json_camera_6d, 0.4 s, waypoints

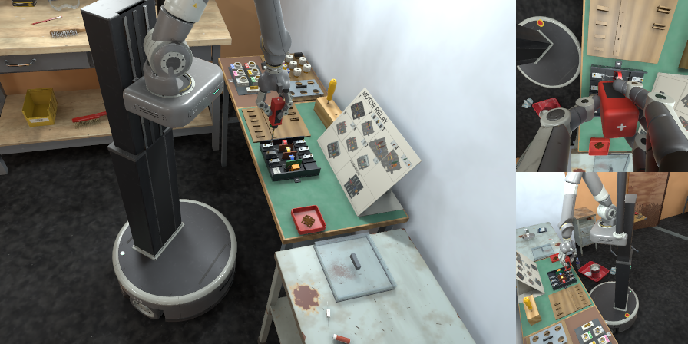R 55 -234 1433, -1 67 74, 95 -23 22, 35, tips 0 -13 177, 30 26 182, 0 45 182, -30 19 179. Base. Camera 1081, 9 -69 -72
{"arm": {"position": [0.055, -0.234, 1.433], "rotation": [-0.317, -0.703, 0.637, 0.949, -0.230, 0.217], "gripper": 0.035, "thumb": [0.000, -0.013, 0.177], "index": [0.030, 0.026, 0.182], "middle": [0.000, 0.045, 0.182], "ring": [-0.030, 0.019, 0.179]}, "base": [0.000, 0.000, 0.000]}

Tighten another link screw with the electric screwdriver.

{"arm": {"position": [0.054, -0.230, 1.436], "rotation": [-0.317, -0.702, 0.638, 0.948, -0.227, 0.222], "gripper": 0.021, "thumb": [0.000, 0.006, 0.169], "index": [0.030, 0.022, 0.181], "middle": [0.000, 0.015, 0.176], "ring": [-0.030, 0.019, 0.179]}, "base": [0.000, 0.000, 0.000]}
